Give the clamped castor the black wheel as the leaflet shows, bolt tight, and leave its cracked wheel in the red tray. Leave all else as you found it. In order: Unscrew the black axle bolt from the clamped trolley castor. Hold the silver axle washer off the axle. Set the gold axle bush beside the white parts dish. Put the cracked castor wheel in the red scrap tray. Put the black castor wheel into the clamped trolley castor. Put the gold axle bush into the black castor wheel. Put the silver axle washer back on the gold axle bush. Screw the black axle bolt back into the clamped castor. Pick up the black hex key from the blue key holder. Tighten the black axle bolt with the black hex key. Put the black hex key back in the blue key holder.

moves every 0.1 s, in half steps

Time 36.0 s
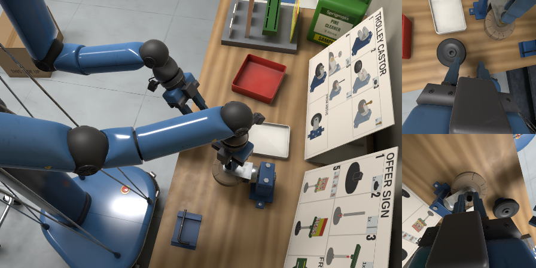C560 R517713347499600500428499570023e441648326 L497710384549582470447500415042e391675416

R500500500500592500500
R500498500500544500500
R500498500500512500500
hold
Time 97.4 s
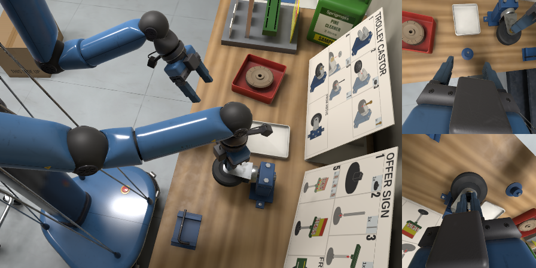C560 R517714347500600500453500588012e440649326 L499698398551582474455500411070e394675414

hold
hold
hold
R500500500500492500500
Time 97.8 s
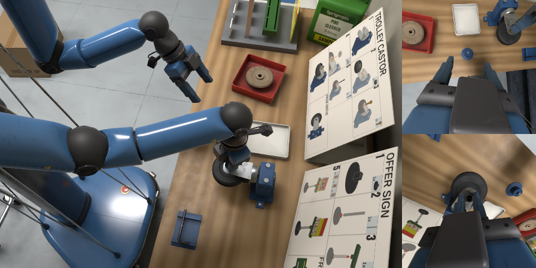C560 R517713347500600500453500588022e440649326 L499698398551582474455500411070e394675414

R500500500500450500500
R500500500500406500500
R498500500500386500500
R498500500500382500500
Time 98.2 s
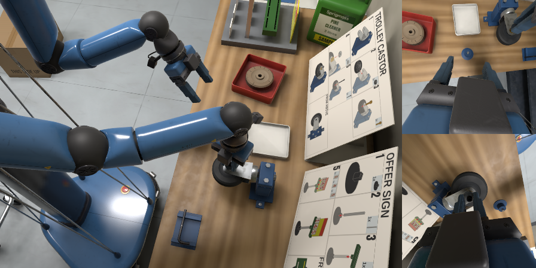C560 R517714347500600500412500547022e440649326 L499698398551582474455500411070e394675414

R500500500500382500500
R500500500500382500500
R500500500500382500500
R500500500500382500500
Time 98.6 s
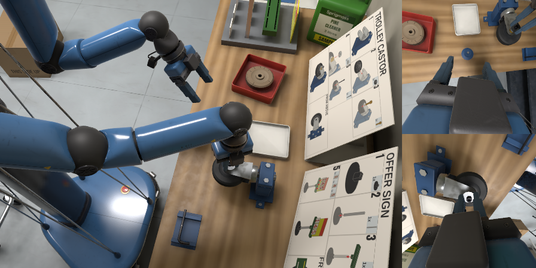C560 R517714347500600500408500461022e440649326 L499698398551582474455500411070e394675414

R500498500500382500500
R500498498500380500500
R500500498500382500500
R500500500500382502500
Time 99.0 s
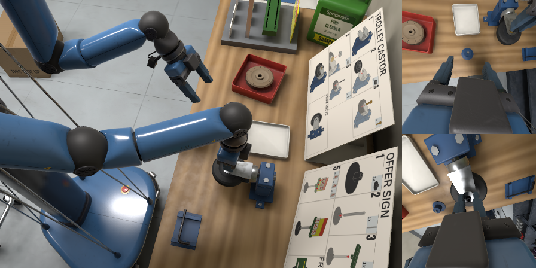C560 R517714346500600500473500404022e440649326 L499698398551582474455500411070e394675414

R498498500500382502500
R500498500500382500500
R500500500500382500500
R498500500500382500500
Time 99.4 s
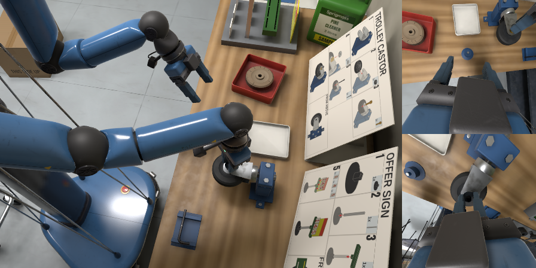C560 R517714346500600500559500419022e441648326 L499698398551582474455500411070e394675414

R498500500500382500500
R500500500500382500500
R500498500500382500500
R500498500500382500500
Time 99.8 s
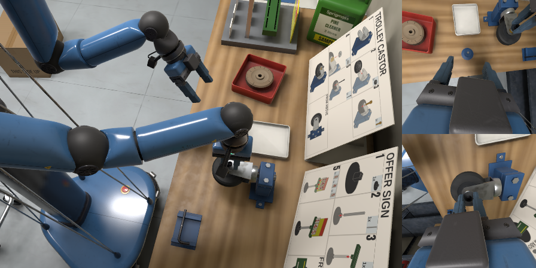C560 R517714346500600500600500495022e441648326 L499698398551582474455500411070e394675414

R500500500500382500500
R500500500500382500500
R498500500500382500500
R498500500500382500500
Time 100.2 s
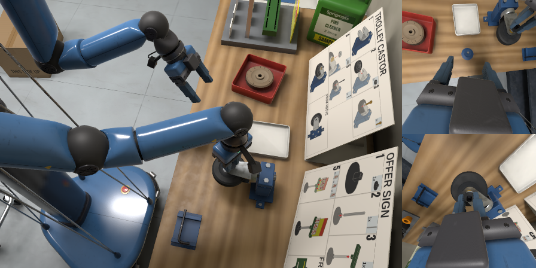C560 R517714346500600500566501575022e440648326 L499698398551582474455500411070e394675414

R500500500500382500500
R500498500500390500500
R500498500500430500500
hold
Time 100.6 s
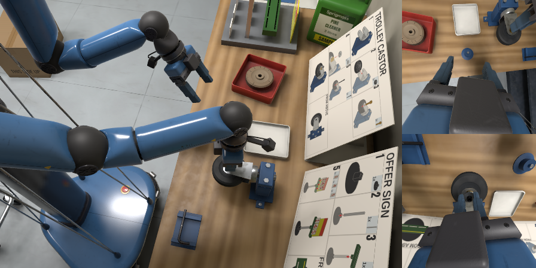C560 R517714347500600499498501600022e440649326 L499698398551582474455500411070e394675414

hold
hold
R500500500500500500478
hold
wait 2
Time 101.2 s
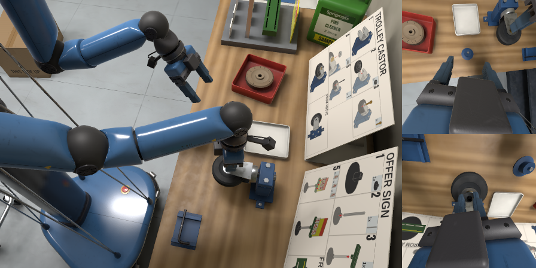C560 R517714347500600499496501600015e440648326 L499698398551582474455500411070e394675414

hold
hold
R500498498500526500500
R500498498500574500500
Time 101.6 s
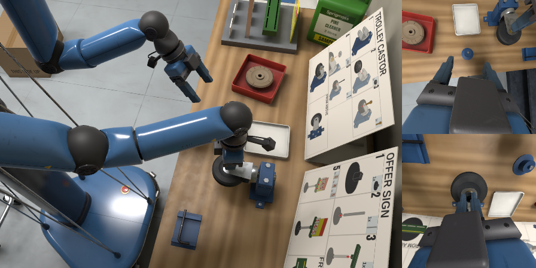C560 R517714347500600499504501600012e440648326 L499698398551582474455500411070e394675414

R500498498500608500500
R500498498500618500500
R500498498500618500500
R500498498500618500500
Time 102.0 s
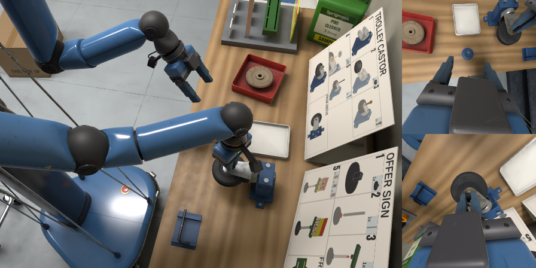C560 R517714347499600500578501563012e441648326 L499698398551582474455500411070e394675414

R500498498500618500500
R500498498500618500500
R500498498500618500500
R500498498498618500500
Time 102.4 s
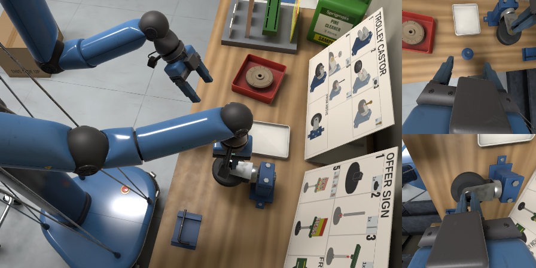C560 R517714347500600501598501478012e440649326 L499698398551582474455500411070e394675414

R500498498498618500500
R500500498500618500500
R500500498500618498500
R500500498498618500500
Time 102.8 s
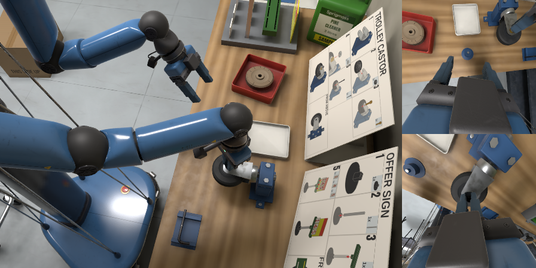C560 R517714347500600500544500410012e440649326 L499698398551582474455500411070e394675414

R500500498500618500500
R500500498500618500500
R500500498500618500500
R500500498498618500500
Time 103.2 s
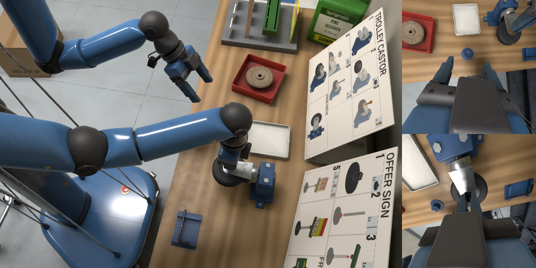C560 R517714347500600500458500409012e440649326 L499698398551582474455500411070e394675414

R500500498498618500500
R500500498500618500500
R500500498500618500500
R500500498500620500500
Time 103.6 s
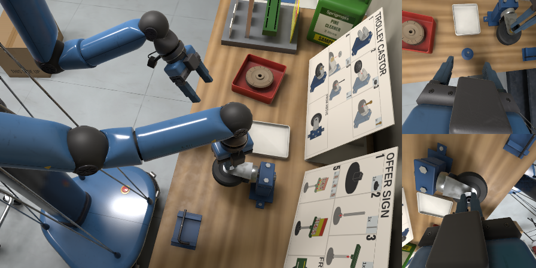C560 R517714347500600500403500477012e440649326 L499698398551582474455500411070e394675414

R500500498498618500500
R500500498498618500500
R500500498500618500500
R500500498500618498500
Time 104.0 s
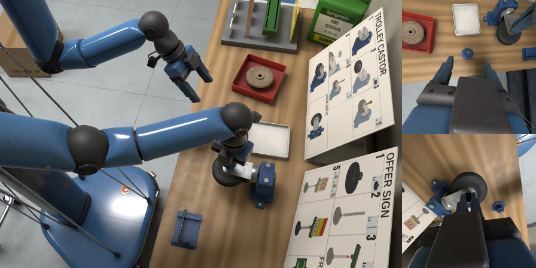C560 R517714347500600500421500562012e441648326 L499698398551582474455500411070e394675414

R500500498498592500500
R500500498498544500500
hold
hold
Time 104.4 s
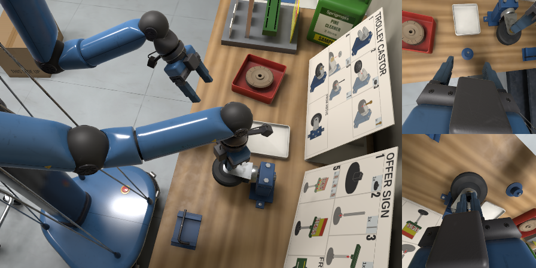C560 R517714347499600500453500588012e441648326 L499698398551582474455500411070e394675414

R500498498500500500510
hold
hold
hold
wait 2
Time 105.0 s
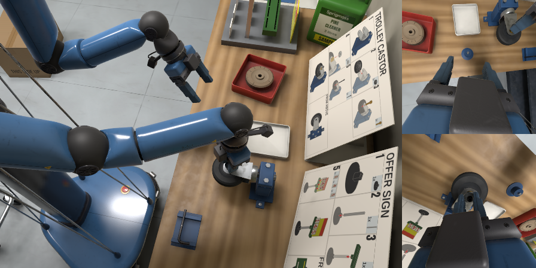C560 R517714346499600500453500589022e441648326 L499698398551582474455500411070e394675414

R500500502500490500500
R500500502500450500500
R500500500500406500500
R498500500500386500500
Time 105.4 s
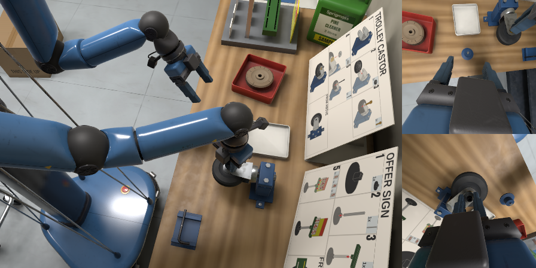C560 R517714346500600500424500565022e441648326 L499698398551582474455500411070e394675414

R498500500500382500500
R500500500500382500500
R500498500502382500500
R500498500502382500500
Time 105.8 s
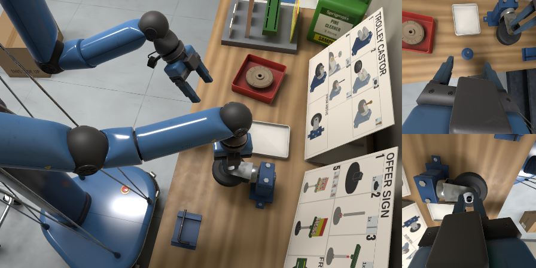C560 R517714347500600500402500482022e440649326 L499698398551582474455500411070e394675414

R500500500500382500500
R500500500500382500500
R500500500500382500500
R500500500500382500500
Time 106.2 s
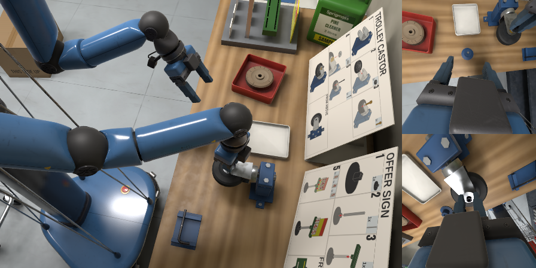C560 R517714347500600500453500412022e440649326 L499698398551582474455500411070e394675414

R498500500500382500500
R500498500500382500500
R500498500500382500500
R500498500500382500500
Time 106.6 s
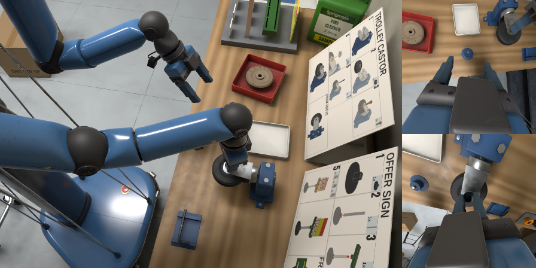C560 R517714347500600500539500408022e440649326 L499698398551582474455500411070e394675414

R498500500500382500500
R500500500500382500500
R500500500500382500500
R500498500500382500500
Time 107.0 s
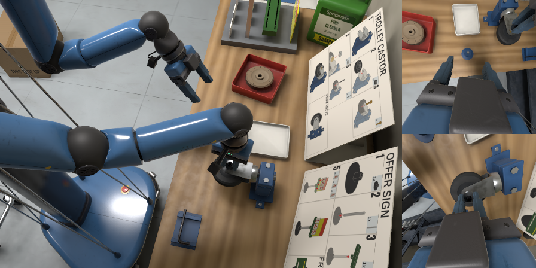C560 R517714347500600500596500473022e441648326 L499698398551582474455500411070e394675414

R498500500500382500500
R500500500500382500500
R500500500500382500500
R500498500500382500500
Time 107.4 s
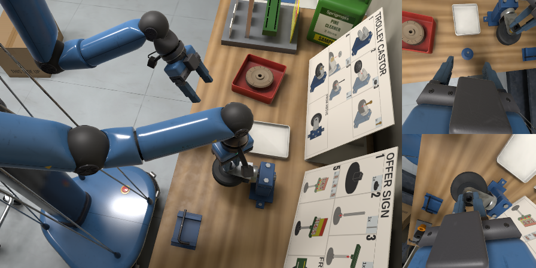C560 R517714347499600500581501558022e441648326 L499698398551582474455500411070e394675414

R498500500500382500500
R500500500500382500500
R500500498500390500500
R500498500502430500500
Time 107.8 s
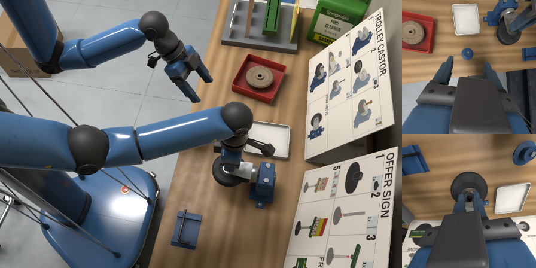C560 R517714347499600499507501600022e441648326 L499698398551582474455500411070e394675414

hold
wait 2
R500500500500500500478
hold
hold
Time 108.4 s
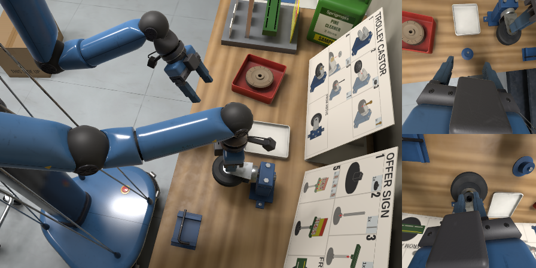C560 R517714347499600500496500600022e441648326 L499698398551582474455500411070e394675414

hold
hold
hold
R498500498500526500500
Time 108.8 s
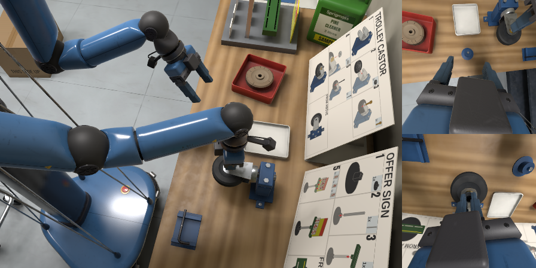C560 R517714347499600500497500600012e441648326 L499698398551582474455500411070e394675414

R498500498498574500500
R498500498498608500500
R498500498500618500500
R500500500500618500500
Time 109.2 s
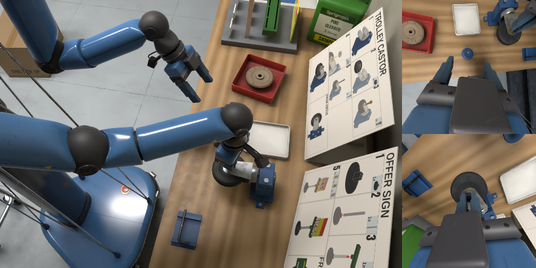C560 R517714347500600500562500578012e441648326 L499698398551582474455500411070e394675414

R500500500498618500500
R500500500498618500500
R500500500500618500500
R500500500500618500500
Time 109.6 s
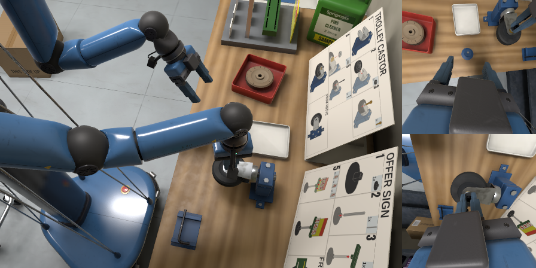C560 R517714347500600500600500501012e441648326 L499698398551582474455500411070e394675414

R500500500500618500500
R500500500500618500500
R500500500500618500500
R500500500500618500500
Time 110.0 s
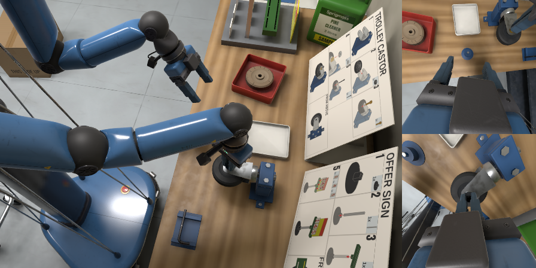C560 R517714347500600500563500422012e440649326 L499698398551582474455500411070e394675414

R500500500500618500500
R500500498500618500500
R500500498500618500500
R500500498500618500500
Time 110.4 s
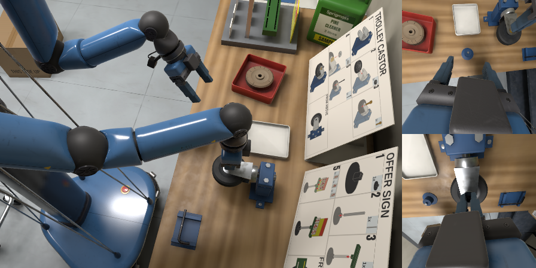C560 R517714347500600500479500402012e440649326 L499698398551582474455500411070e394675414

R500500498498618500500
R500500498498618500500
R500500498500618500500
R500500498500620500500
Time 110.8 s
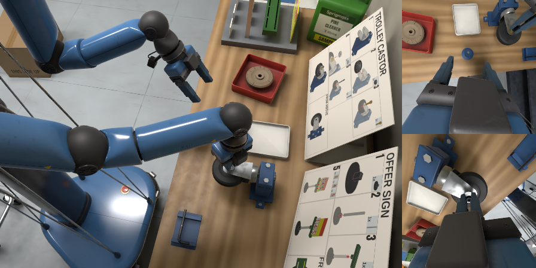C560 R517714347500600500410500455012e440649326 L499698398551582474455500411070e394675414

R500500498500620500500
R500500498500618500500
R500500498498618500500
R500500498498618500500
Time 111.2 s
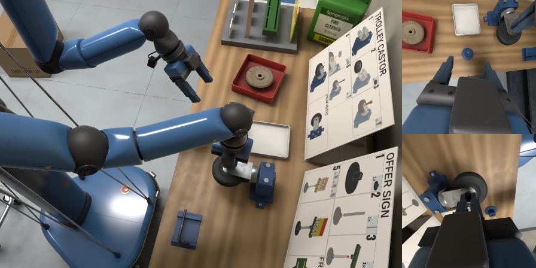C560 R517714347500600500410500543012e441648326 L499698398551582474455500411070e394675414

R500500498500618500500
R500500498500592500500
R500500498498544500500
hold
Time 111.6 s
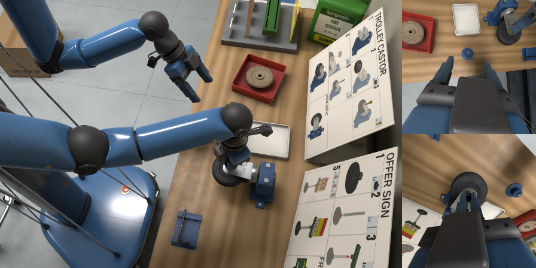C560 R517714347500600500453500588012e441648326 L499698398551582474455500411070e394675414

hold
R500500498500500500510
hold
hold
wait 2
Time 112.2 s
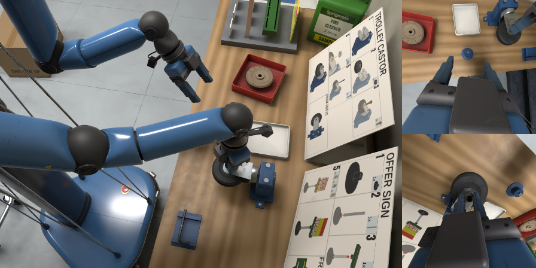C560 R517714346499600500453500588022e441648326 L499698398551582474455500411070e394675414

hold
R498498500500492500500
R498498500500450500500
R500500502500406500500
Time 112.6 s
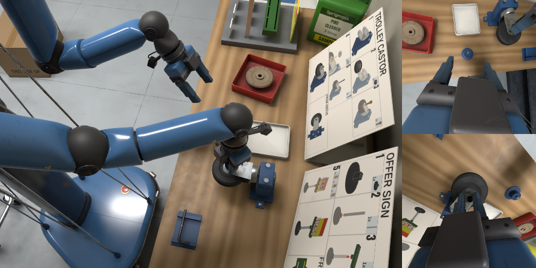C560 R517714346499600500440500580022e441648326 L499698398551582474455500411070e394675414

R500500502500386500500
R500498500500382500500
R500500498502382500500
R500500500502382500500
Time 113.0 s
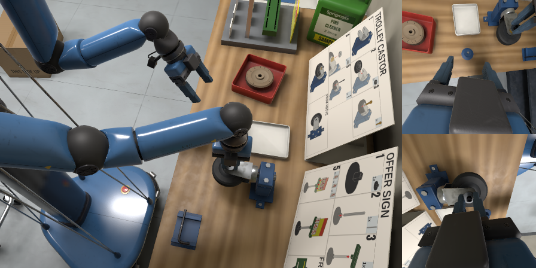C560 R517714346500600500400500505022e440649326 L499698398551582474455500411070e394675414

R500500500500382500500
R500498500500382500500
R500498500500380500500
R500500500500380500500
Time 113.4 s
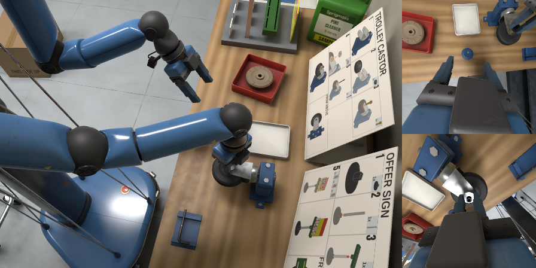C560 R517714346500600500434500424022e440649326 L499698398551582474455500411070e394675414

R498500500500382500500
R498500500500382500500
R500500500500382500500
R500498500500382500500
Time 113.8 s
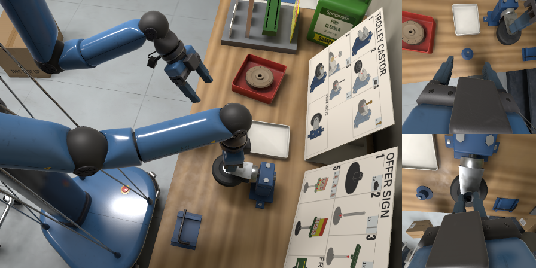C560 R517714347500600500518500402022e440649326 L499698398551582474455500411070e394675414

R500498500500382500500
R500500500500382500500
R500500500500382500500
R500500500500382500500
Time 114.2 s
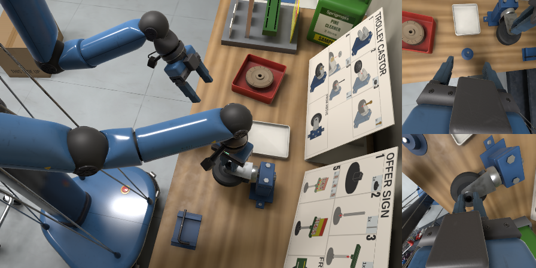C560 R517714347500600501588500453022e440649326 L499698398551582474455500411070e394675414

R500498500500382500500
R500498500500382500500
R498500500500382500500
R498500500500382500500
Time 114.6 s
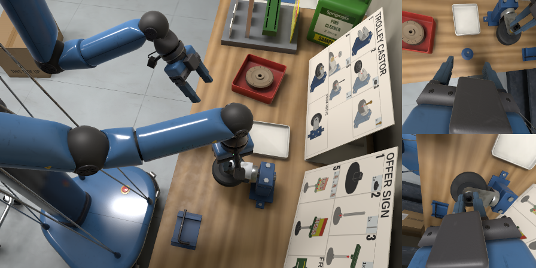C560 R517714347499600500592500539022e441648326 L499698398551582474455500411070e394675414

R500500500500382500500
R500500500500382500500
R500500500500382500500
R500500500500390500500
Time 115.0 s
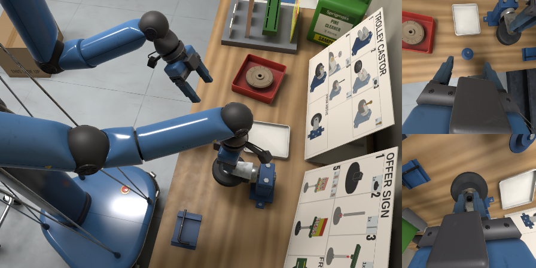C560 R517714347499600500527501596022e441648326 L499698398551582474455500411070e394675414

R500498500500432500500
R498498500500476500500
hold
hold
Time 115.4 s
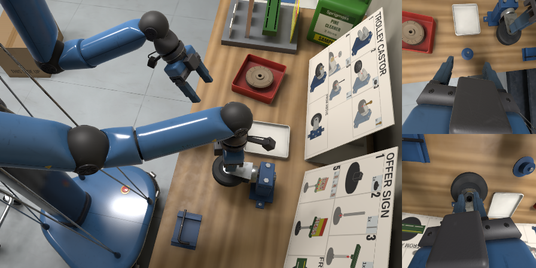C560 R517714347499600499496501600022e441648326 L499698398551582474455500411070e394675414

R500500500500500500478
hold
hold
hold
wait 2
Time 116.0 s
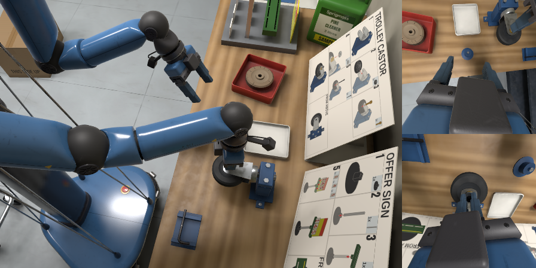C560 R517714347499600499496501600012e441648326 L499698398551582474455500411070e394675414

R500500498500508500500
R500500498500548500500
R500500498500588498500
R500500498500606498500
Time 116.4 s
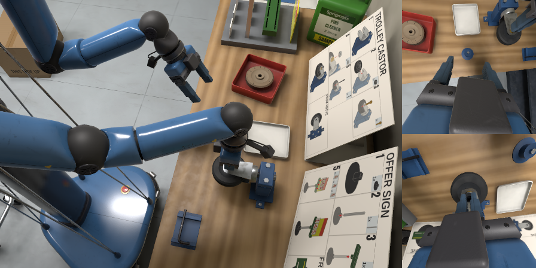C560 R517714347500600500531501595012e441648326 L499698398551582474455500411070e394675414

R500500498500610500500
R500500498500612500500
R500500498500610500500
R500500498500610500500
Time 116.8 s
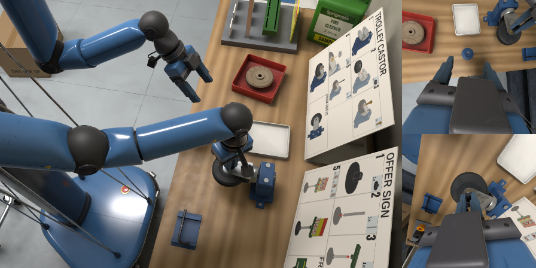C560 R517714347499600500591500541012e441648326 L499698398551582474455500411070e394675414

R500500498500612500500
R500500498500612500500
R500500498500610500500
R500500498498610500500
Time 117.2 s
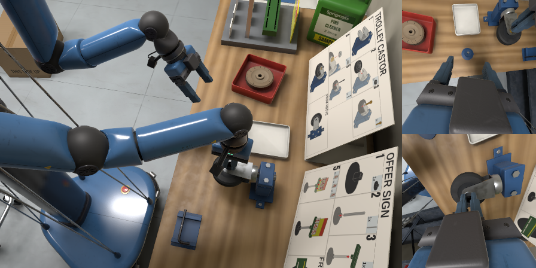C560 R517714347500600501591500459012e440648326 L499698398551582474455500411070e394675414

R500500498498612500500
R500500498500610500500
R500500498500610500500
R500500498500612500500
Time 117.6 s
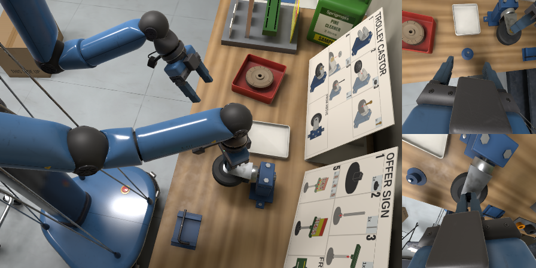C560 R517714347500600500531500405012e440649326 L499698398551582474455500411070e394675414

R500500498498612500500
R500500498498610500500
R500500498500610500500
R500500498500612500500
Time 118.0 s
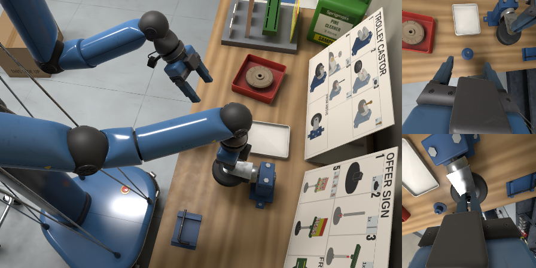C560 R517714347500600500450500414012e440649326 L499698398551582474455500411070e394675414

R500500498500604500500
R498500500500566500500
hold
hold
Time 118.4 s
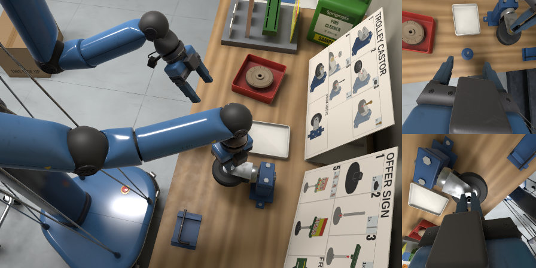C560 R517714346500600500414500448012e440649326 L499698398551582474455500411070e394675414

hold
R498500500500500500510
R498500500500500500508
hold
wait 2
